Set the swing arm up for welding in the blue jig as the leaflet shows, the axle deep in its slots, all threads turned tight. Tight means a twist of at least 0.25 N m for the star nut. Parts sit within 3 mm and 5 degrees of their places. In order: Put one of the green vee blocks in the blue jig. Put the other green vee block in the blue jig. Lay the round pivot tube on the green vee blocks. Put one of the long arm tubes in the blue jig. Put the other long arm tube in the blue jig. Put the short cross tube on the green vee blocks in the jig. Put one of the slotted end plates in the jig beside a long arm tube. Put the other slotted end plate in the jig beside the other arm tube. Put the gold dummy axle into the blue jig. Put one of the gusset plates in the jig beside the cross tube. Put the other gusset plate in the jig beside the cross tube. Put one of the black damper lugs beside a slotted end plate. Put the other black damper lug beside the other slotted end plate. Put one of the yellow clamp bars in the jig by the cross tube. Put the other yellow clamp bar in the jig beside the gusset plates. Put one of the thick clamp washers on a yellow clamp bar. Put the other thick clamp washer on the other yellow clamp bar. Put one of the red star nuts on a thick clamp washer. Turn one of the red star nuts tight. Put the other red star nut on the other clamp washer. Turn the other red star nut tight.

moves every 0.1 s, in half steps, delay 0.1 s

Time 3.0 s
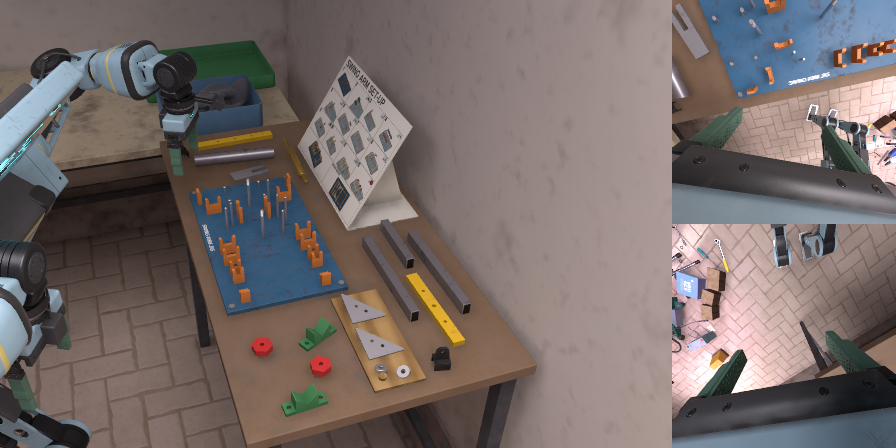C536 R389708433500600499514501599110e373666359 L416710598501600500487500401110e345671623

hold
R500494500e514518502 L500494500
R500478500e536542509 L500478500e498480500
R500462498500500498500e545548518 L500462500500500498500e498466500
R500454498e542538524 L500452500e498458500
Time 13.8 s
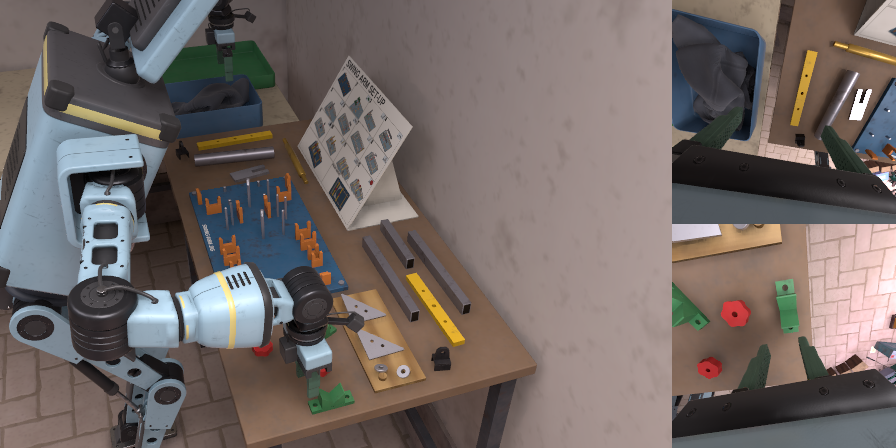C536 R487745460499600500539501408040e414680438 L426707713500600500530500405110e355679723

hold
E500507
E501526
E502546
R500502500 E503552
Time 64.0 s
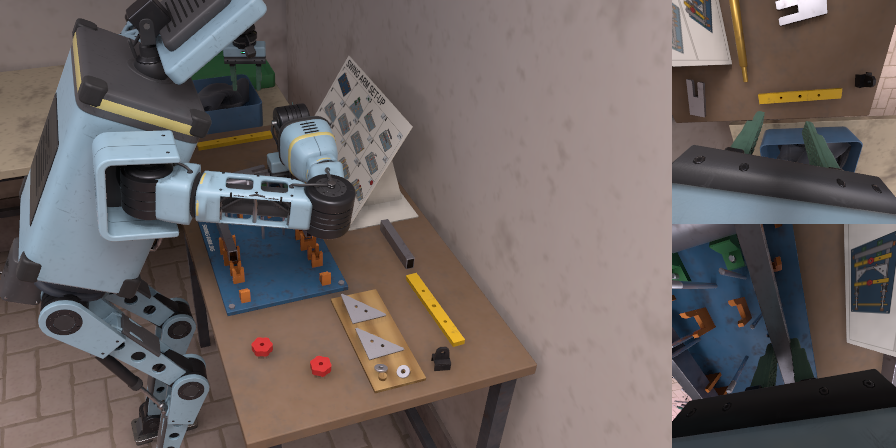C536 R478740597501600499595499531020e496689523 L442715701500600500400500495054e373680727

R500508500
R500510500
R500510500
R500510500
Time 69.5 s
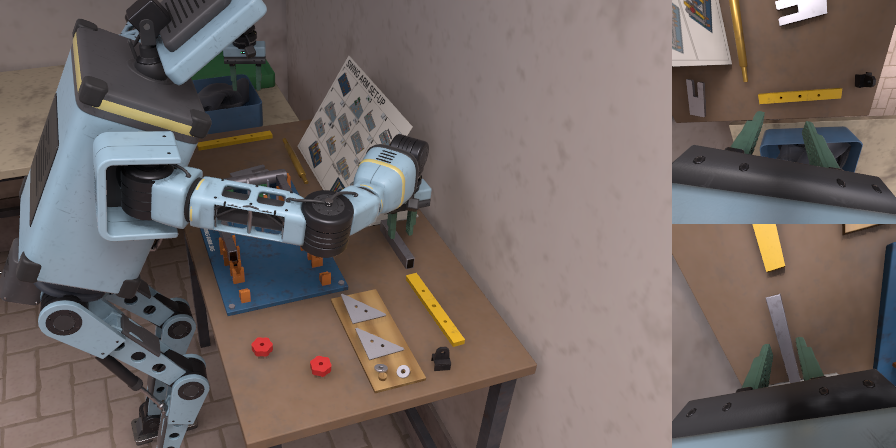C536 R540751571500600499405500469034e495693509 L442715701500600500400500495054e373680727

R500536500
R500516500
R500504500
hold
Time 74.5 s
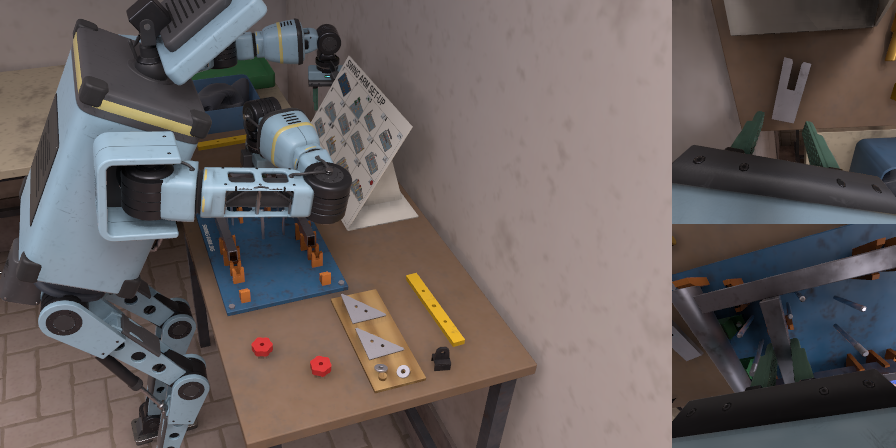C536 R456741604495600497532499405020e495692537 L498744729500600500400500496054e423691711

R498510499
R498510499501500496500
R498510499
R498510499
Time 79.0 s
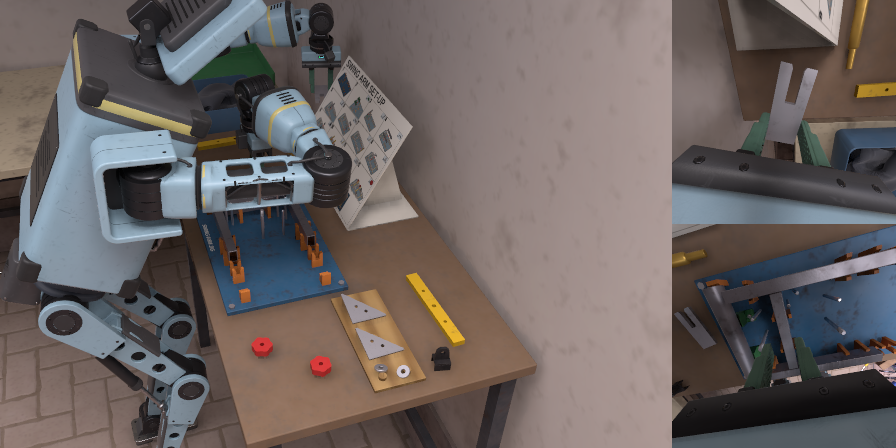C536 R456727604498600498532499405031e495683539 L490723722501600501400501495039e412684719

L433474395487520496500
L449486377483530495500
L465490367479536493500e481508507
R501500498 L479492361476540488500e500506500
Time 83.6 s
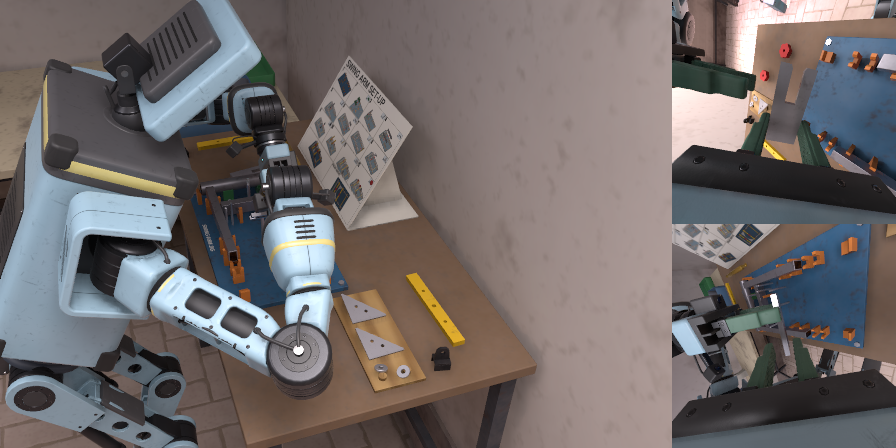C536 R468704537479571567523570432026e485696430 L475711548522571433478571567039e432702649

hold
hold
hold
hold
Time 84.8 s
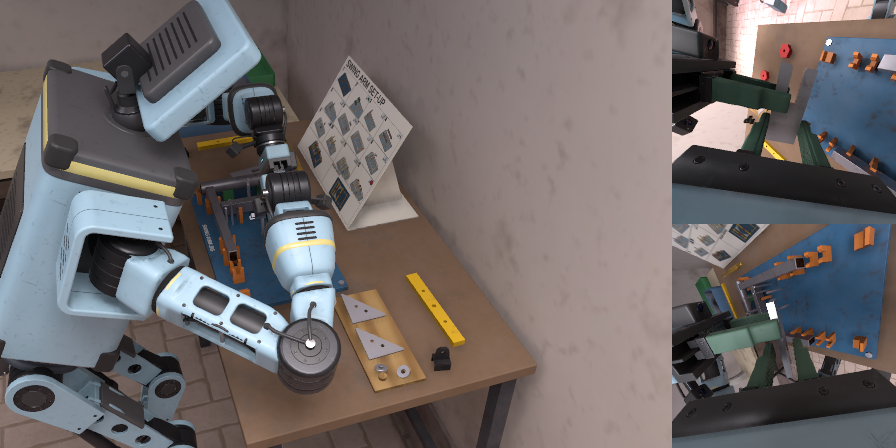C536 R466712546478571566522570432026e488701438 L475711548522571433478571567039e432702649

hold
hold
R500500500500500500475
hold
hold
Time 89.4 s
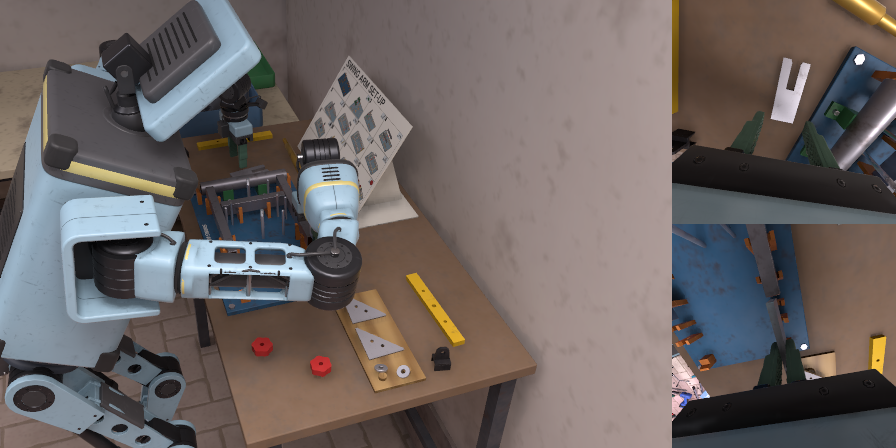C536 R493735550501600499595500532008e497690474 L439744653500600500548500412054e365685674

R500506500
R500506500
R500508500
R500510500
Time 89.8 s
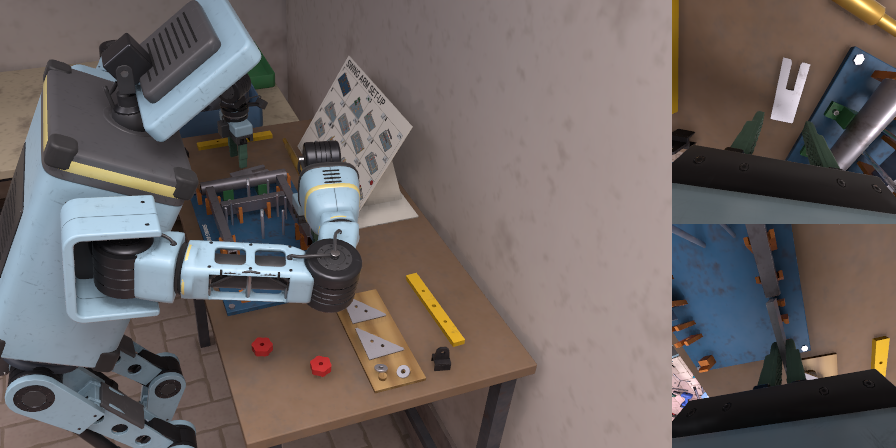C536 R493737550500600499595501532008e497691474 L439744653500600500548500412054e365685674

R500508500
R500508500
R500508500
R500510500
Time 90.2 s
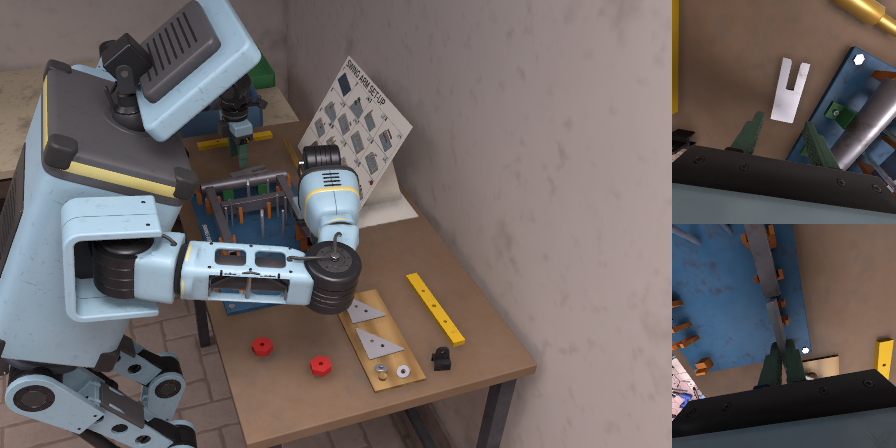C536 R493739550500600499595500532008e497692474 L439744653500600500548500412054e365685674

R500508500
R500508500
R500508500
R500508500
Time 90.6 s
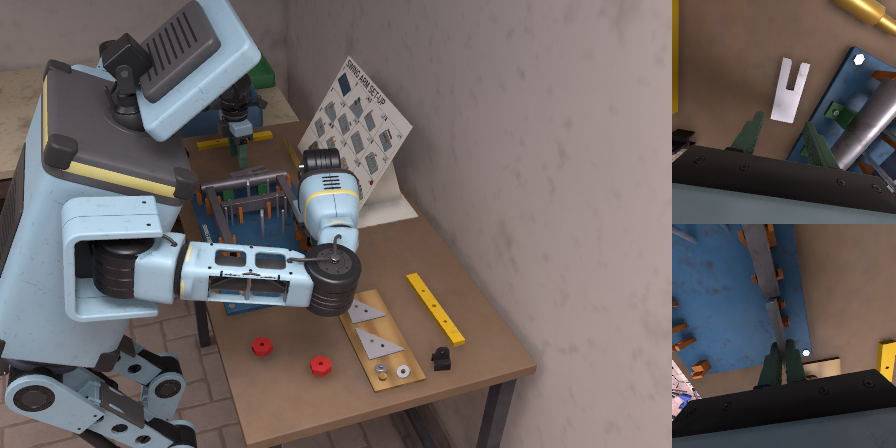C536 R493741550500600499595500532008e496693474 L439744653500600500548500412054e365685674

R500506500
R500506500
R500508500
R500508500
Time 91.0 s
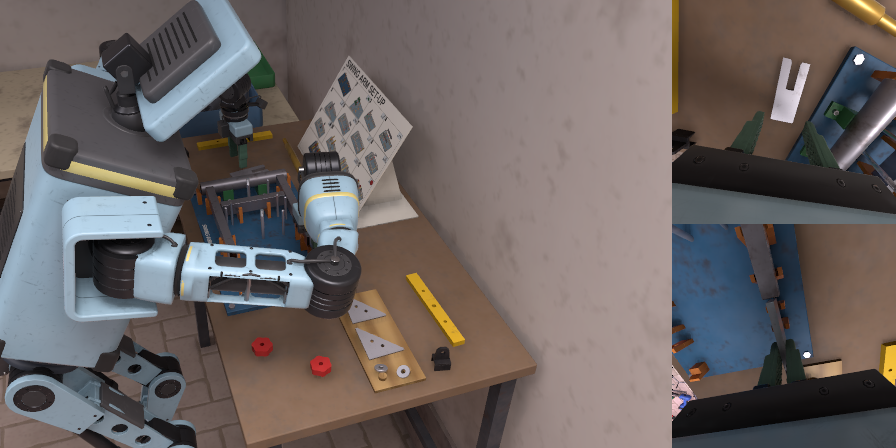C536 R493743550500600499595500532008e496694473 L439744653500600500548500412054e365685674

R500508500
R500508500
R500508500
R500508500
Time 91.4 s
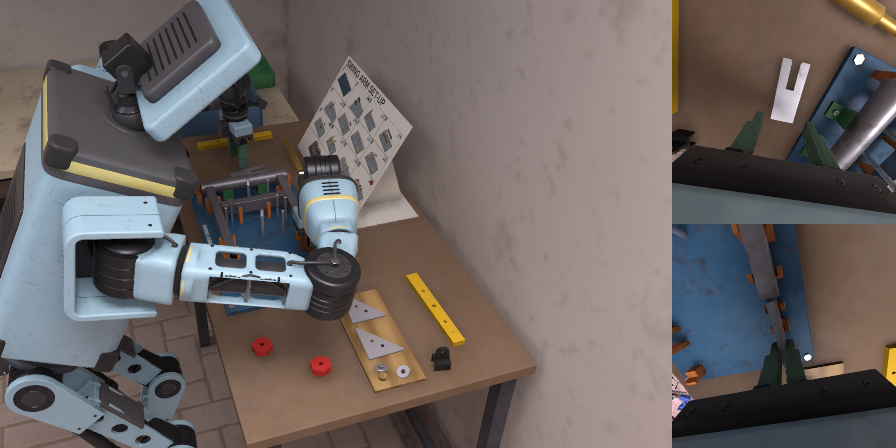C536 R493745550500600499595500532008e496695473 L439744653500600500548500412054e365685674

R500506500
hold
hold
R500502500500502500510 L504514501
R500500500 L506530502
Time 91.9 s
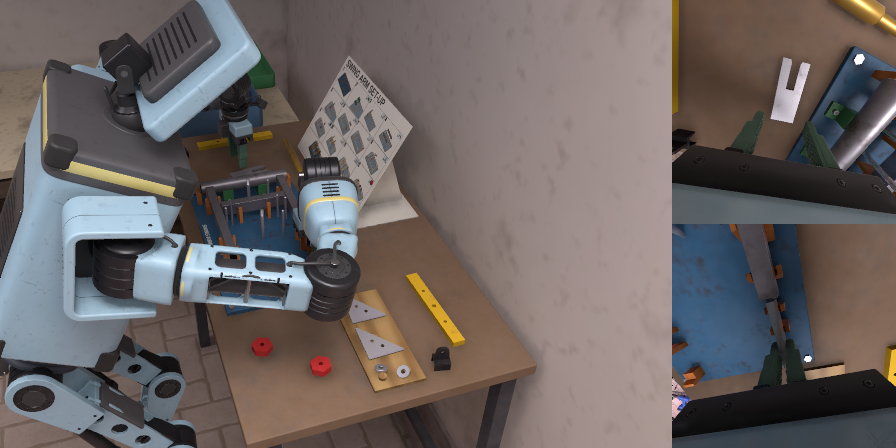C536 R493746550500600499595500532008e496696473 L439744653500600500548500412054e366685674

R500486500 L506544502
R500466500e504476499 L503552503501500498500
R499438502 L504544501e508504501
R500420500 L502528501
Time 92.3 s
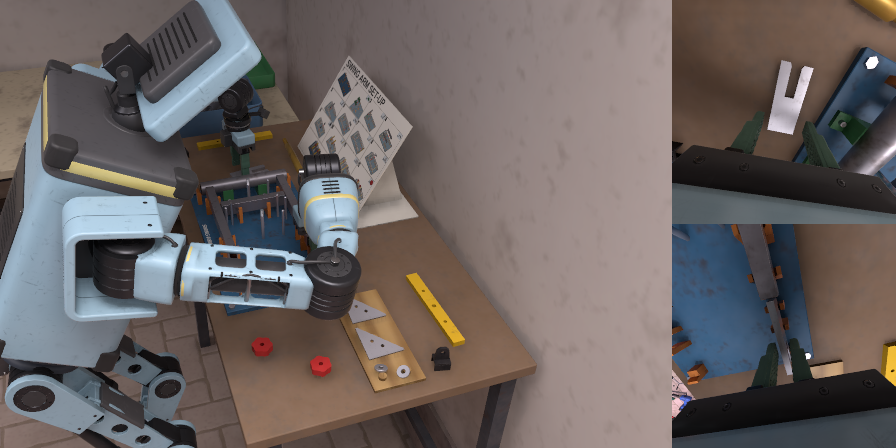C536 R493739550500600499595500531018e497691474 L440755654500600500548500412054e367687674

R498428499 L502512501
R498450499
R500474500
hold
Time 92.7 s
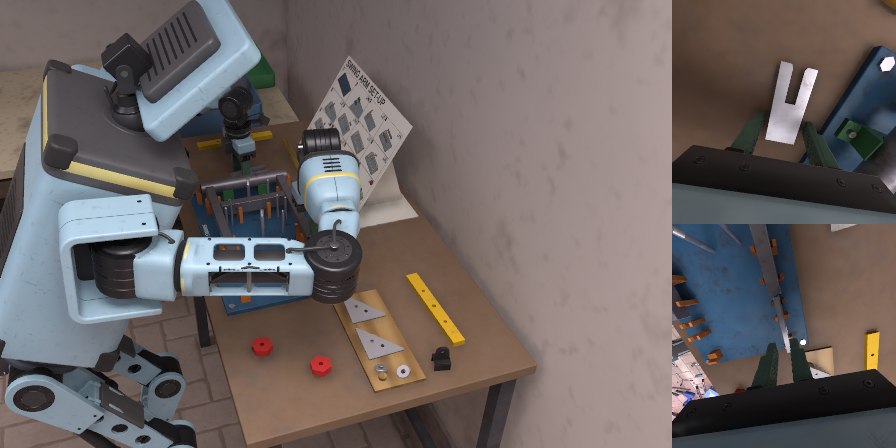C536 R493727550500600499595500531018e497685474 L440757654501600501548500412054e368687674

R500500500
L500500500500500500460
L500500500500500500460
L500500500500500500460
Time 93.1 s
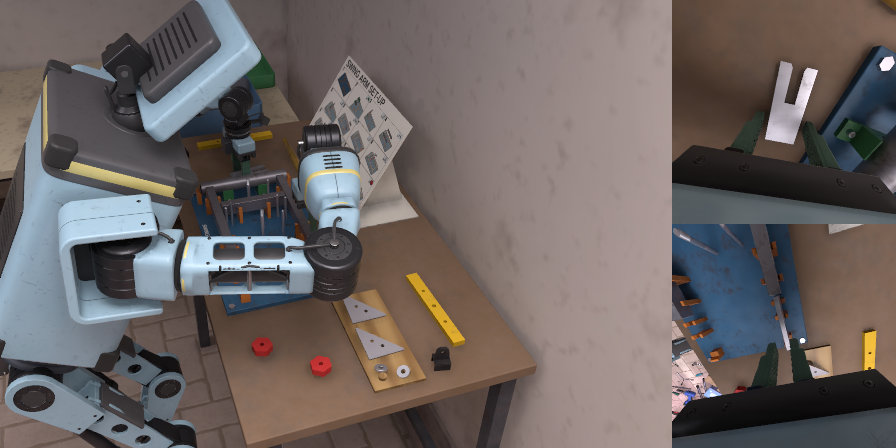C536 R493727550500600499595500531018e497685474 L440757654501600501548500412045e368687674

L500500500500500500460
hold
hold
L500484500
L500466500
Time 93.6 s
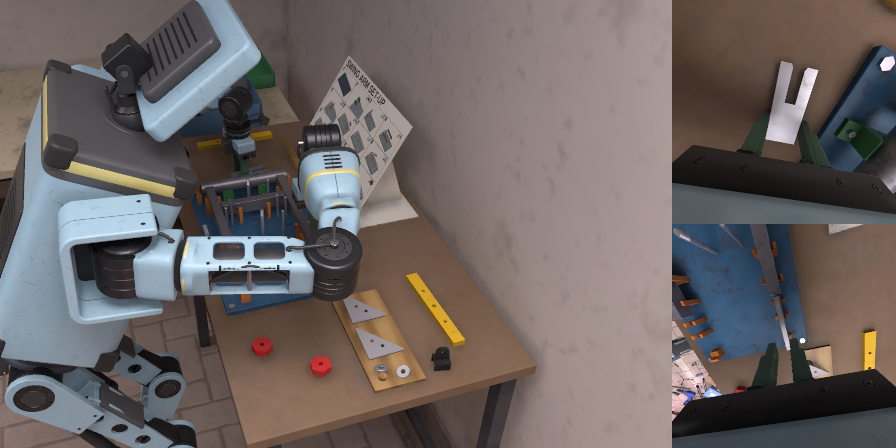C536 R493727550500600499595500531018e497685474 L440756654501600501548500412039e367687674

L503438499500502500500
L504412495498506499500
L512394481497518497500
L520390464494532494500
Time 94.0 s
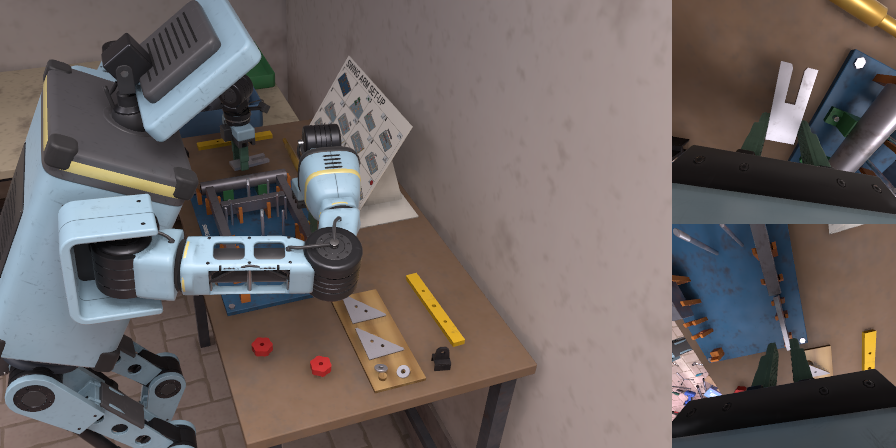C536 R493727550500600499595500531018e497685474 L441741653501600500544499410039e367684674

L531402441490552491500
L539422424490566486500
L541448417491572482500e552496502
L542468413492574481500
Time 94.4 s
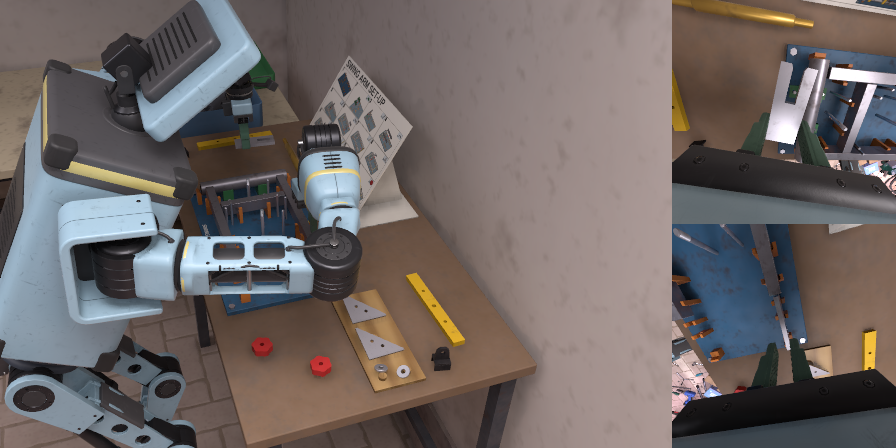C536 R493727550500600499595500531018e497685474 L449722637509599490498490401039e376683675

L542482413493572477500
L542488413493572475500
L544490415494572473500
L544490413496572472500
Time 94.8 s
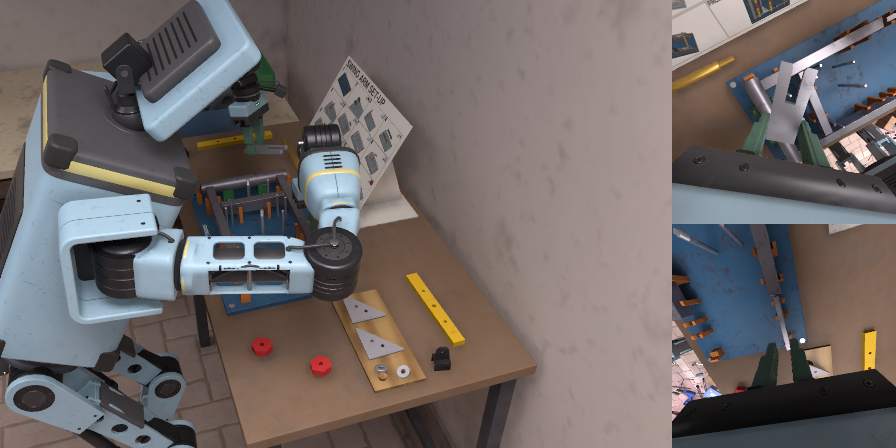C536 R493727550500600499595500531018e497685474 L457719620516597480451491414039e389685674

L542490415498570468500
R500496500 L542490415500568466500e557510487
R498480499502500501500e501478496 L542490415501568465500e560510481
R498462499505506504500e501458490 L542488415503568463500e561514480
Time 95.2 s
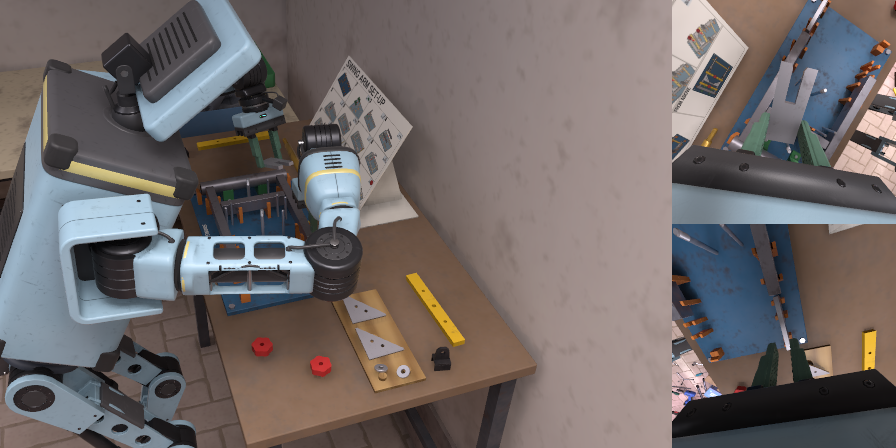C536 R493726550500600499595500531018e497683474 L466717602525592469413507451039e402688670

R495438494511524512500e500460475 L542488415505566459500e560516475
R488424490521546521500 L542490415505564458500e559516473
R484428484527564534500 L542490415508564456500
R483446480527576546508 L542488415510562455500
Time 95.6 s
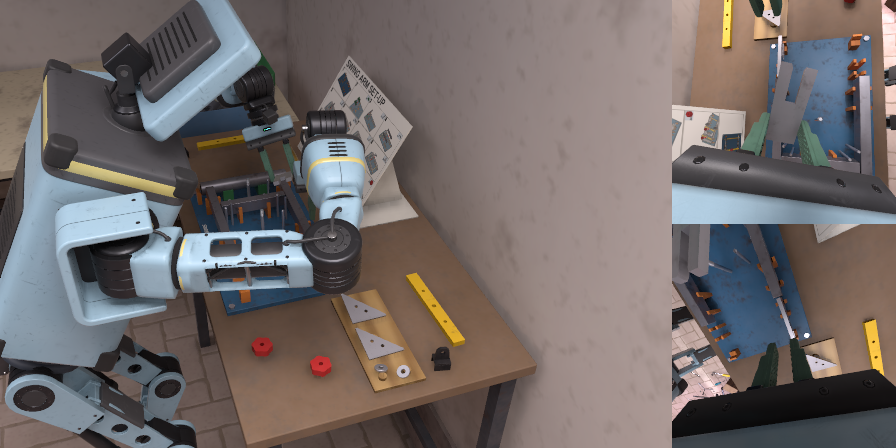C536 R491713549490599512599509508018e497679465 L475715583533585458406535498039e415692664

R484462478524580556500 L542488413511560453500
R481472479520578561500 L542488415511558451500
R483480480515568564500 L537488424510552455500
R486486483510556560500e478532430 L531490434511544459500
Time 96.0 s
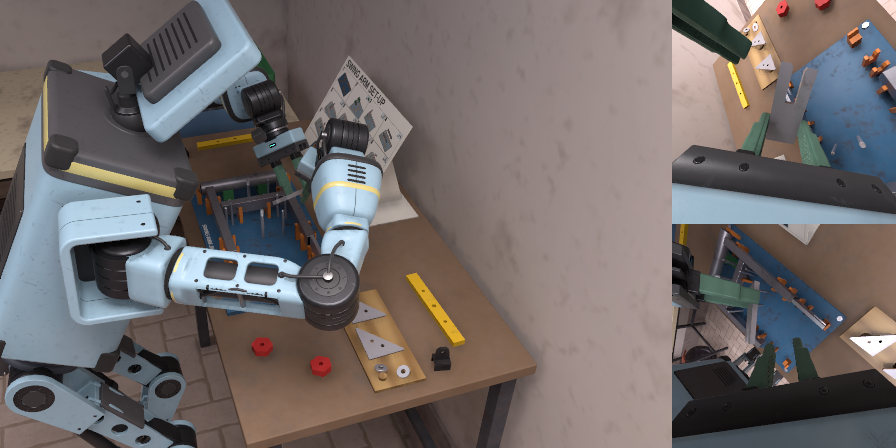C536 R487705544465582544571554455026e494686448 L485712563541575448437564543039e428695656

R492492487506540546500 L523494453508530469500
R494496492503524530500 L515494471504518480500
R494500498501510515500 L506498489502508492500
R497502503 L501498498
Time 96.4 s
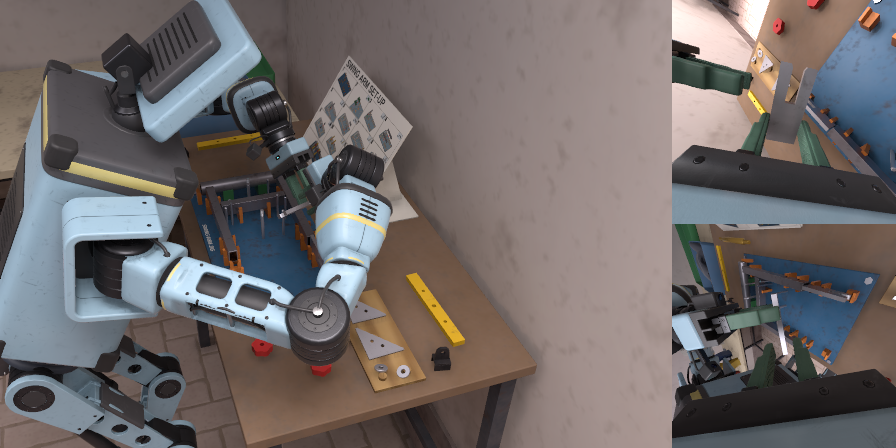C536 R486704542456571555545570445026e491690441 L489711556544571445456571555039e432696652

hold
L500498500498500499500
R500502500
hold
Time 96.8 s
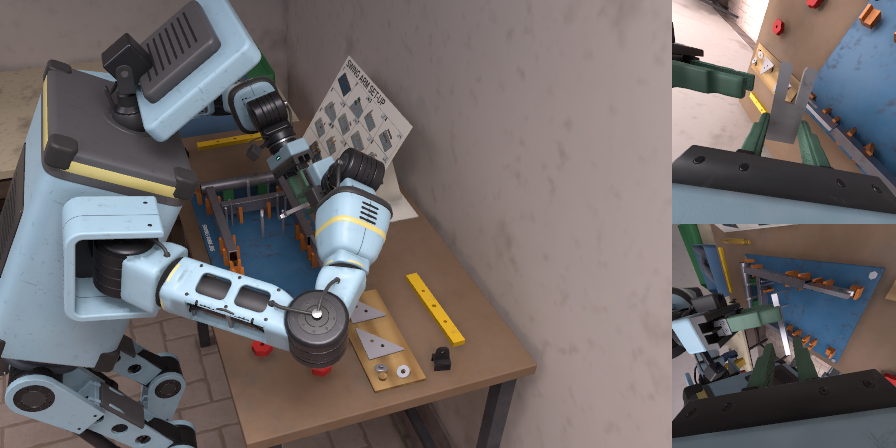C536 R486704542456571555545571445026e491690441 L489711556544570444456571555039e432696652

hold
hold
R495508509498502499500
R492520518
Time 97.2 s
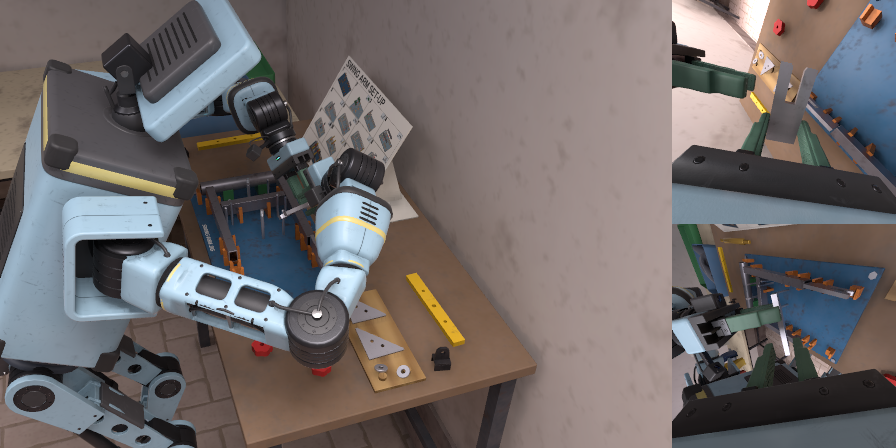C536 R485705543456571555545570444026e492690442 L489711556544570444456571555039e432696652

R487530527498502499500
R482536530
R481530526
R486520517
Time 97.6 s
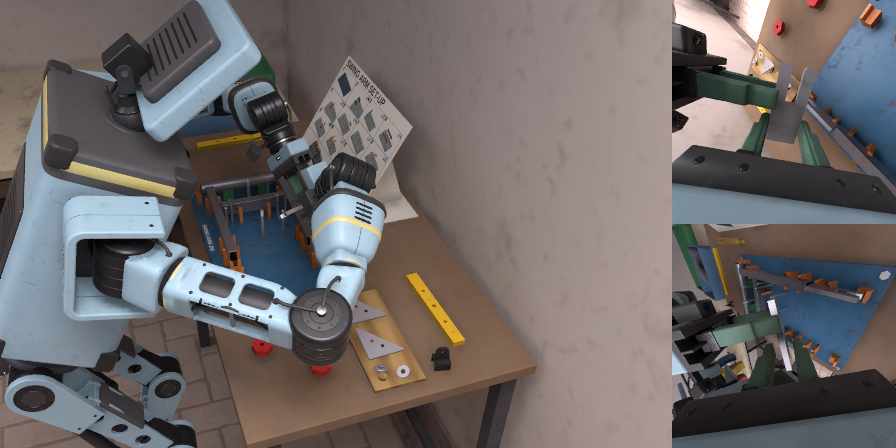C536 R481712549457572555544570444026e493693446 L489711556544571444456571555039e432696652

R494510506
hold
hold
R500500500499500502474
hold
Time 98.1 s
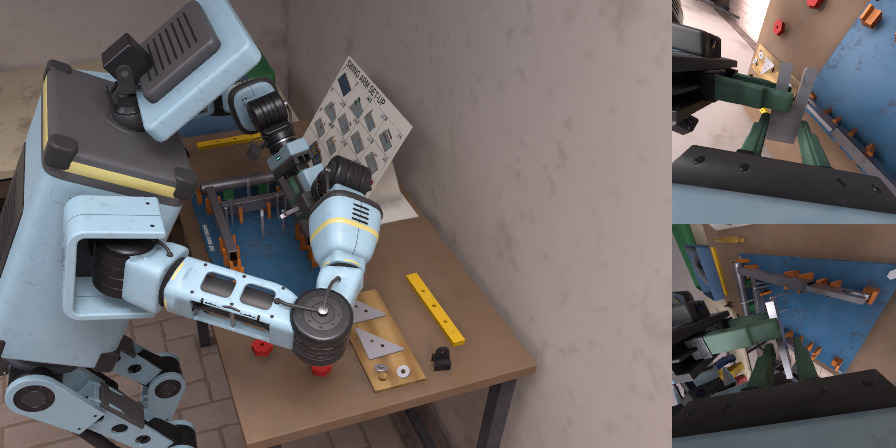C536 R481713550457572555544570443019e493694446 L489711556544570444456571555039e432696652

R500500500500500500500
hold
hold
R500500500
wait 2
L500500500500500500515
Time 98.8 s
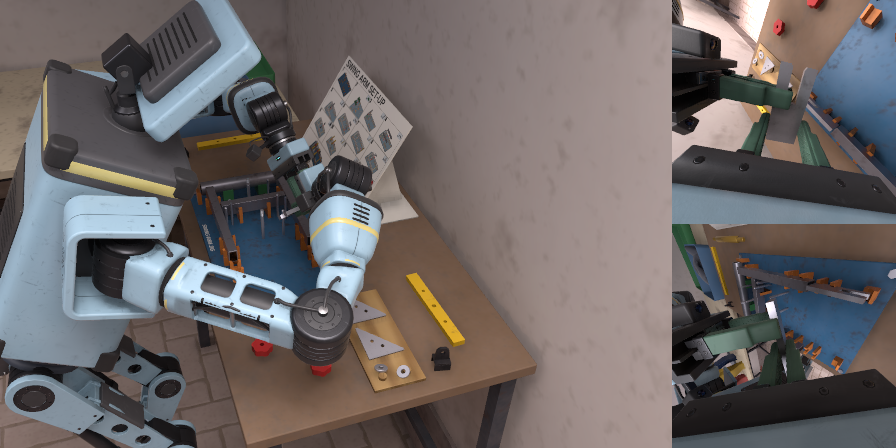C536 R481713550457572555544570443008e493694446 L489711556544570444456571555039e432696652

hold
hold
hold
L496494507
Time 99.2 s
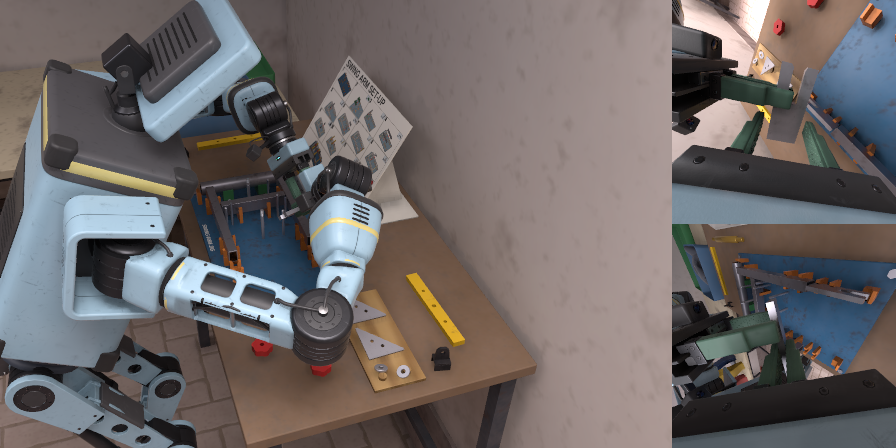C536 R481713550457572554544570443008e493694446 L489711556544570444456571555054e432696652

L487482515
L478468537501498504500e474472529
L467460569501494509500
R496500499499498496500 L468470599503486518475
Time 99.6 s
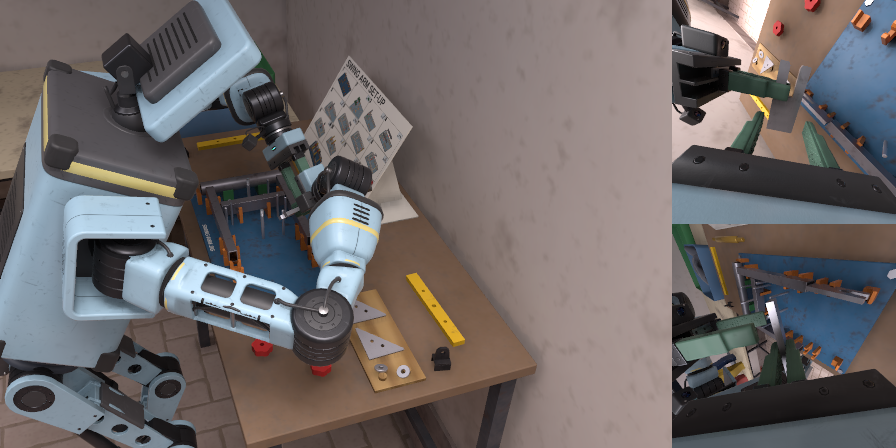C536 R481713550457572555544570443008e493694446 L485705564543572446453569554054e426691658

R489502496499492489500 L477496619504478528500
R476508490499480477500 L485516627504472535500
R461514483495466463500 L488526630506468535500
R450516478492456451500 L488526630508466534500e441484527
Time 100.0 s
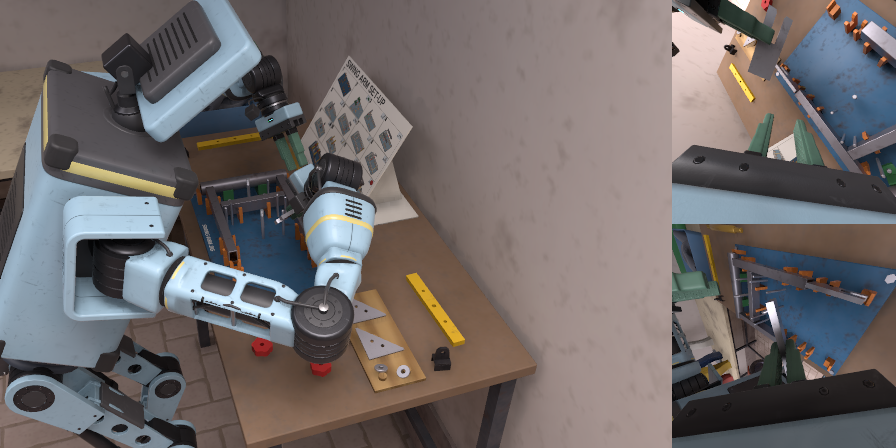C536 R476715548462580547563560450008e493692447 L481707590535582455429555544029e411688667

R445518476491448449500 L487526632508466534500e447482523
R443520475487442450500 L489526633509466532500e452486518
R443522474484440453500 L490526631511464531500e462488513
R443524474482438458500 L490522631512464527500
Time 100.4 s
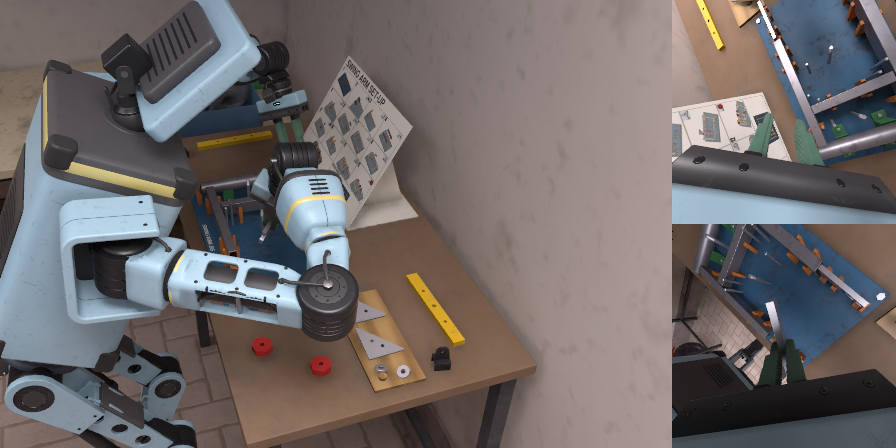C536 R464719542479594526594526480008e496685455 L478712619525592468409533526029e400685671

R441530473477436461500 L487524632514464528500
R447538475475438467500 L487526632515462526500
R454550479477444474500 L489524633515460524500
R468554483482460484500e499502554 L490526631518460523500
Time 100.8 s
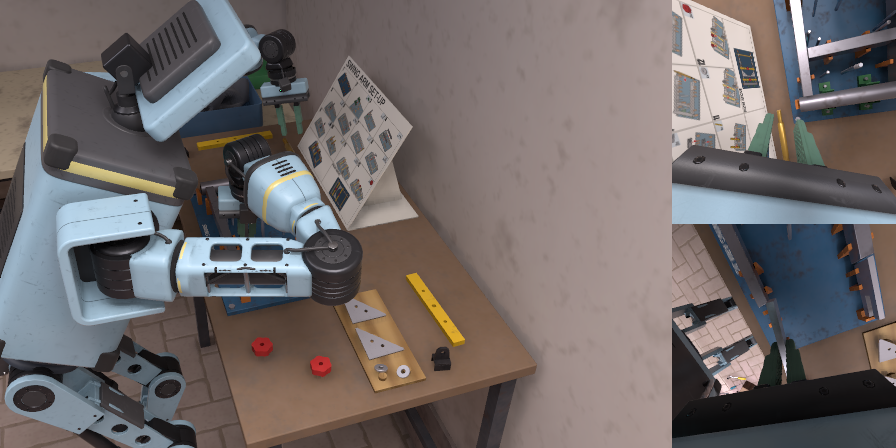C536 R453727537497600504597502522008e498682471 L475717647513598482401514501029e396684672

R482546490492480491500 L490530631519462521500
R495532496499494497500 L489540620519464519500
R498518499 L489556606518468516500e503506499
L493560575513478511500e504506499
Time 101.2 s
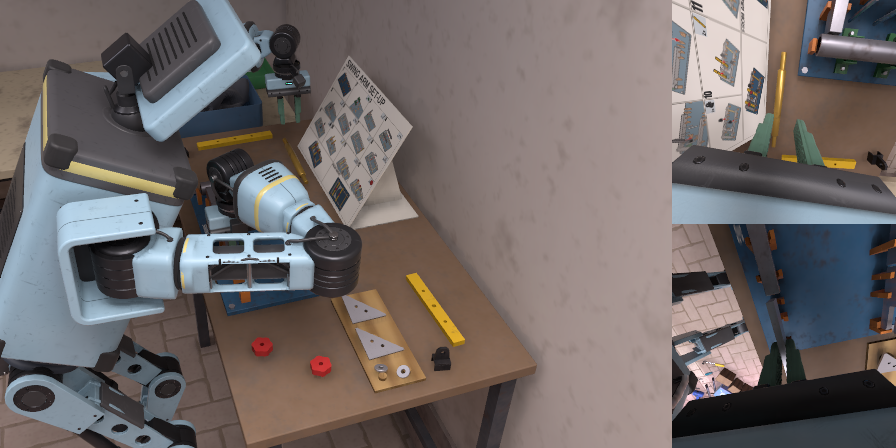C536 R451735536501600500595500532008e497684475 L473726672502600496403501475029e396685672

R500500500 L498552539507488504500
R500500500 L501534511504496501500
L501518503
L502508501
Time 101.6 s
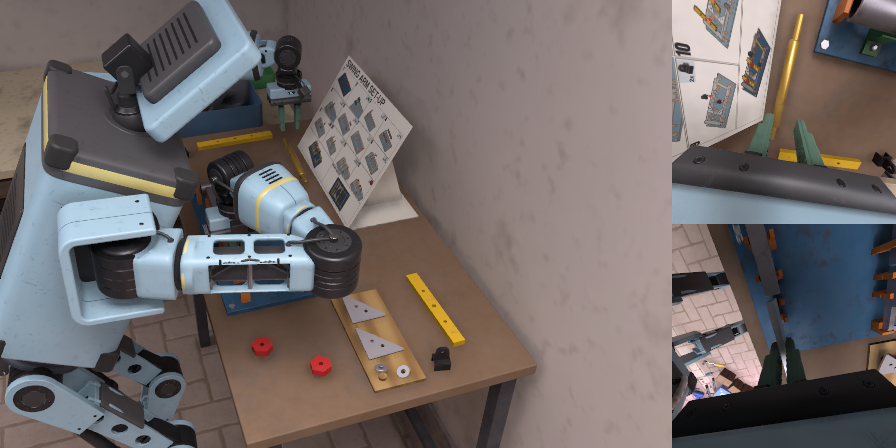C536 R451735536501600500595500531008e497684475 L472733678500600500405500470029e396686672

hold
L501502498
hold
hold
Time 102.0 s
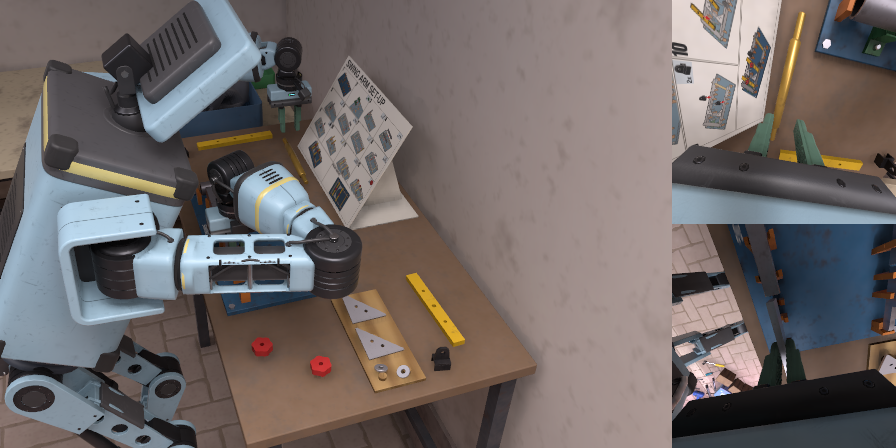C536 R451735536501600500595500531008e497684475 L472734678500600500405500470029e396687672

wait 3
R500498500
hold
hold
R499498502
R501502504
R501506503
R500508500
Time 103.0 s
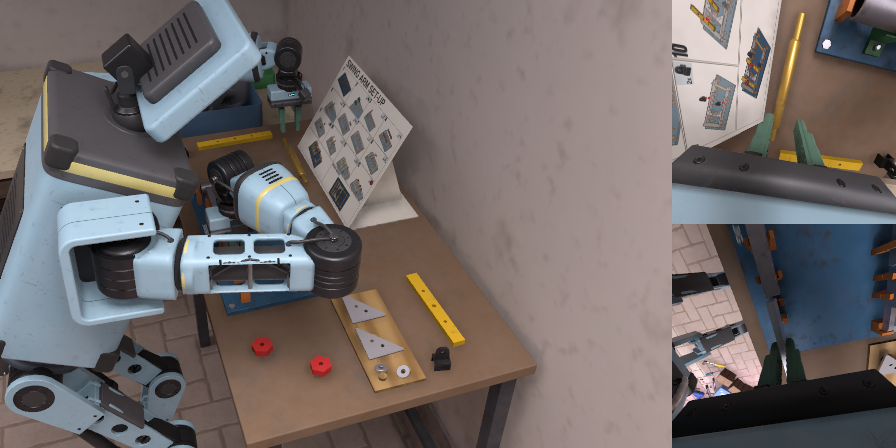C536 R451736536500600499595500531008e497685475 L472734678500600500405500470029e396687672

R500510500
R500510500
R500510500
R500510500
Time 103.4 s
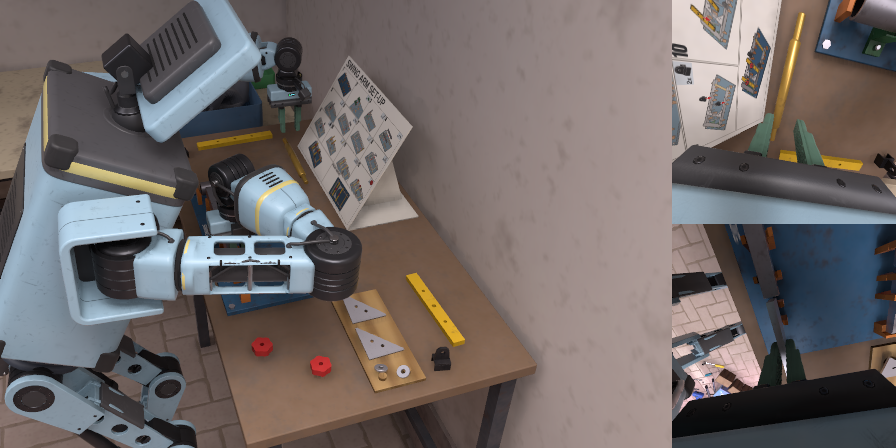C536 R451738536501600500595500531008e497686475 L472734678500600500405500470029e396687672

R500510500
R500508500
R497508501
R499508502
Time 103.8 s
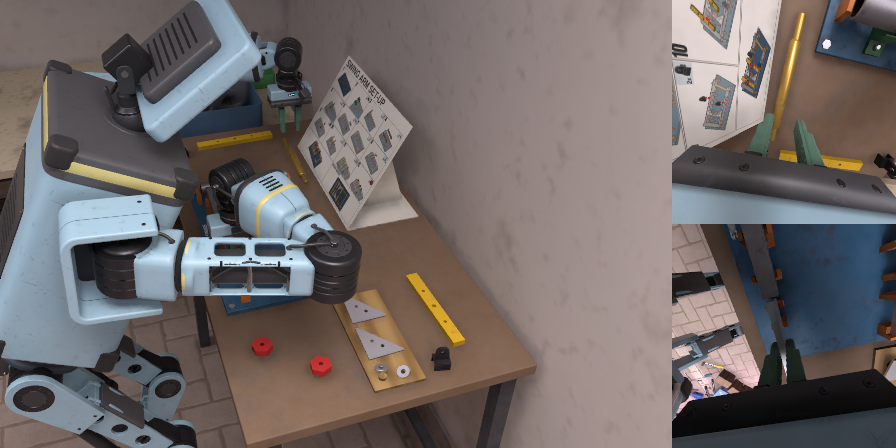C536 R451740536501600500595500531008e497688475 L472734678500600500405500470029e396687672

R500506500
R500506500
R500508500
R500508500
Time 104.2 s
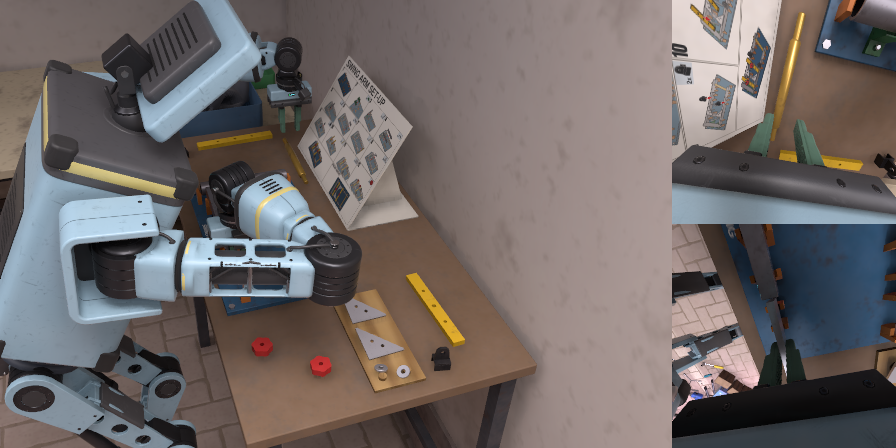C536 R451742536500600500595500532008e497689475 L472734678500600500405500470029e396687672

R500508500
R500508500
R500510500
R500508500
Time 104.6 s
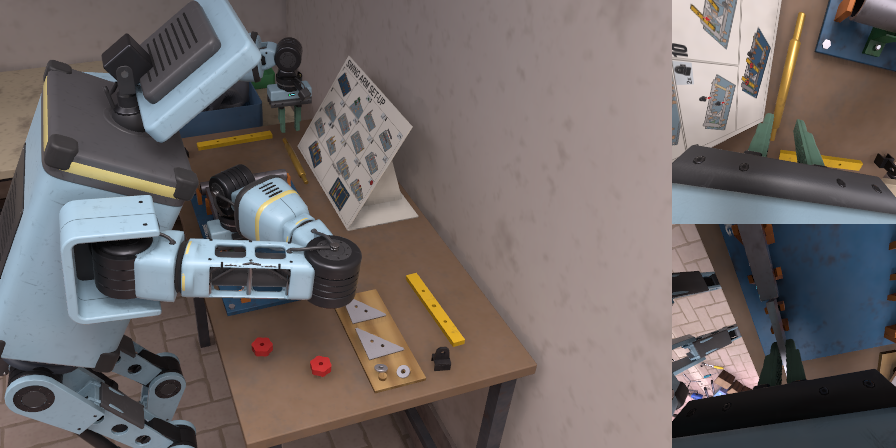C536 R451744536500600500595500532008e497690475 L472734678500600500405500470029e396687672

R500506500
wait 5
R500502500
hold
hold
R500502500500500500510 L502514501
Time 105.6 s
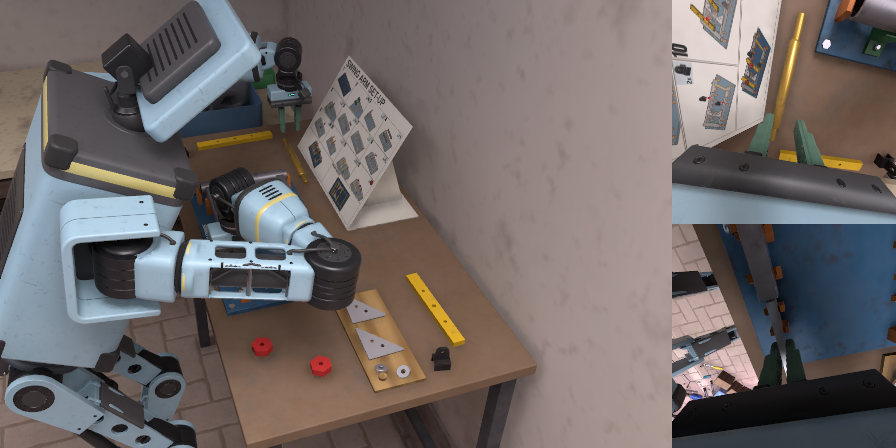C536 R450745536501600500595500532008e497691475 L472734678500600500405500470029e396687672

R500500500 L504532499
R500486500 L509556499
R500466500 L509570499501502498500
R500440500 L504574499
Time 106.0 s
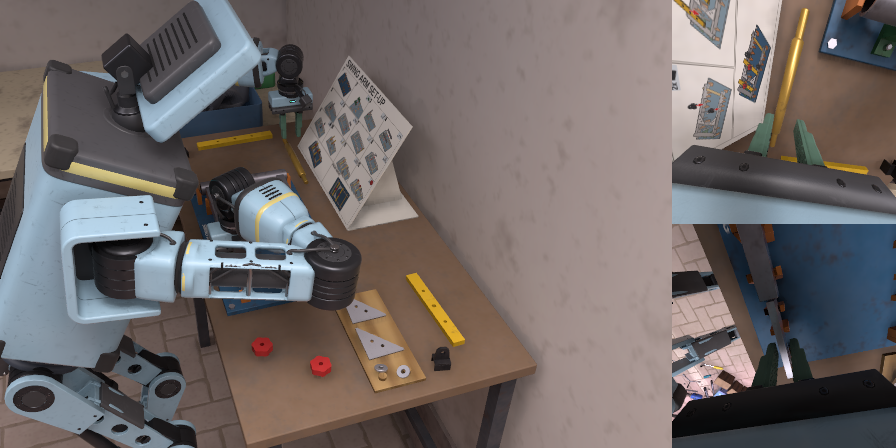C536 R451743536501600500595500531018e497689475 L474743677500600500404500471029e397691672

R500422500 L500566500
R500428500e501448503 L500550500
R500448500 L500532500
R500474500
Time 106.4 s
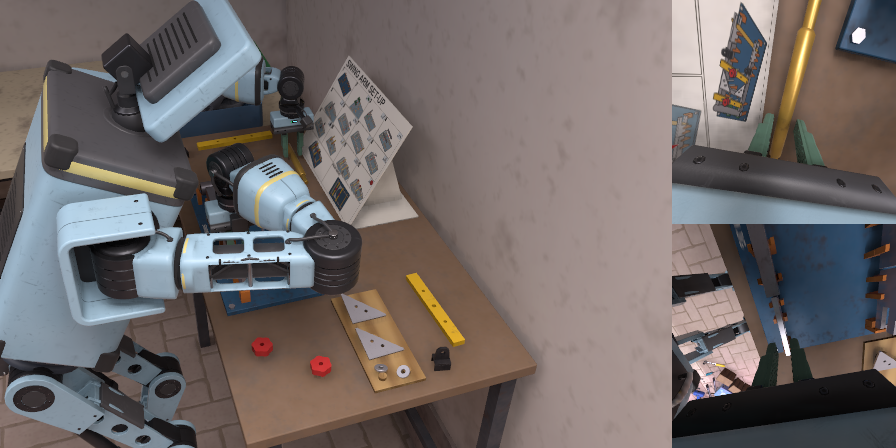C536 R451729536501600500595499531018e497679476 L474755677500600500404500471029e398694671

L500504500
hold
L500500500500500500471
hold
hold
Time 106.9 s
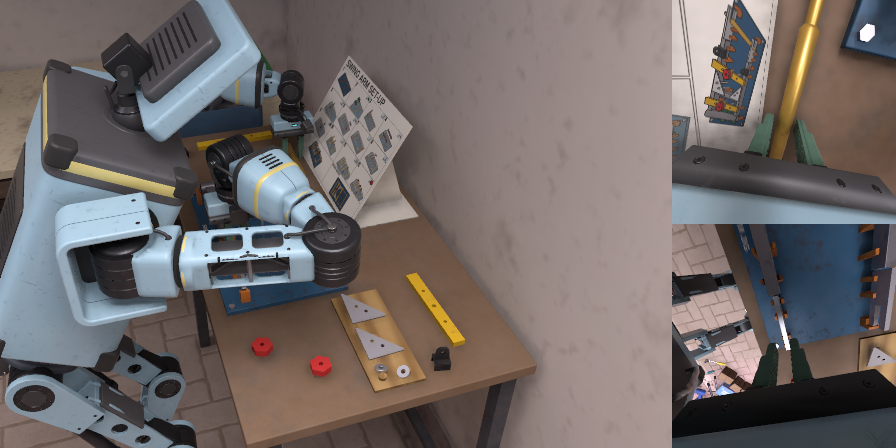C536 R451727536501600500595500531018e497679476 L474756677500600500404500471018e398694671

hold
hold
hold
R506498494500510500540 L500484500
R514496483500522500540 L500464500
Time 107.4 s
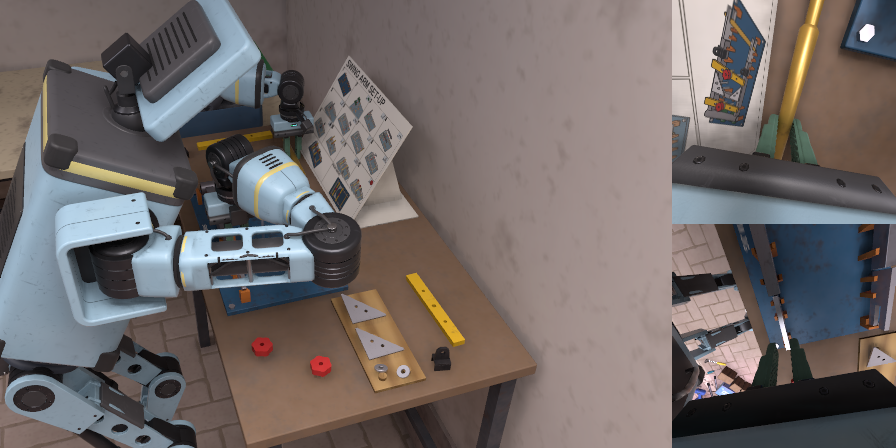C536 R451727536500600500596500529020e497679475 L474756678500600500404500471018e398694671

R523494467500538500540 L504426495
R534494452500556500540 L503394484500504500500e501462504
R545492439500574500540 L504380461500512500500e505458504
R552490428500588500500 L506388435500520500500e508466501
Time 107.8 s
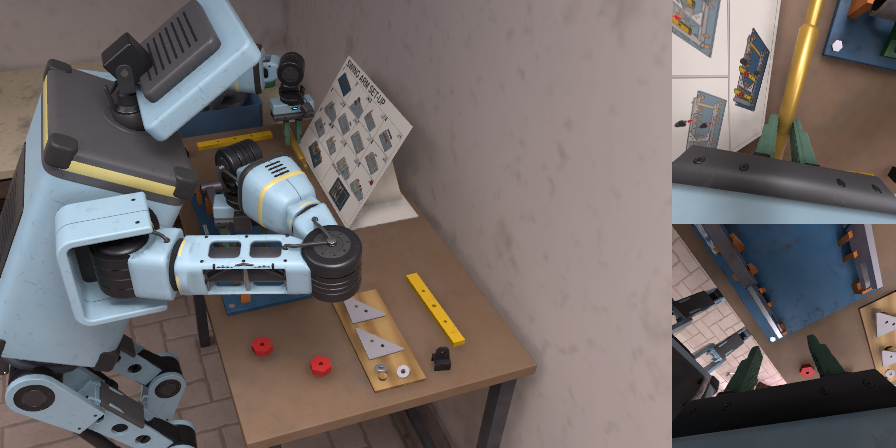C536 R458725527500600500599500489078e497678460 L474737674500600501403500475018e398688672

R556488423500594500500 L508416404498528499500e520478496
R558488422500594500500 L509444381498536499500e525486493
R558488422499594502500 L509472366500540500500e537496489
R558488424499594502500 L510488365499540502500e547502484
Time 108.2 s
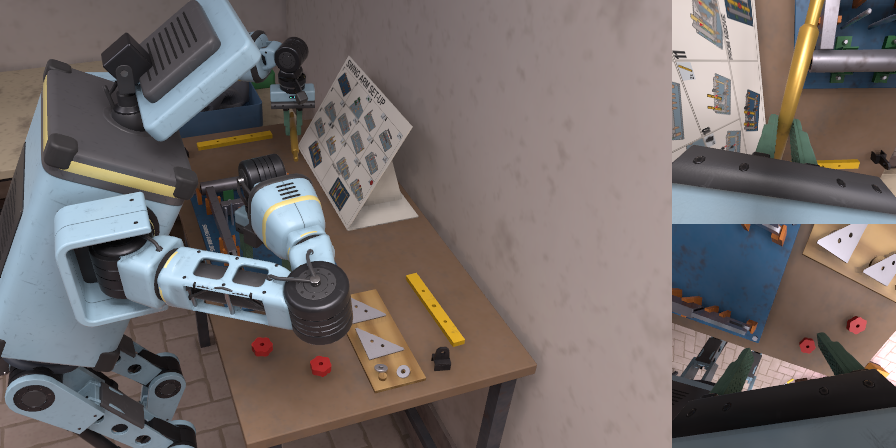C536 R472722508499600500562500421089e490677436 L476724647500600501400500503018e403685670

R558488424498594499500 L510496363497542501500e555506478
R556490423498594499500 L510498363497542501500e564504472
R556488423498594499500 L508498364498542499500e570504466
R556488423498592499500 L508496364498540499500e574504459
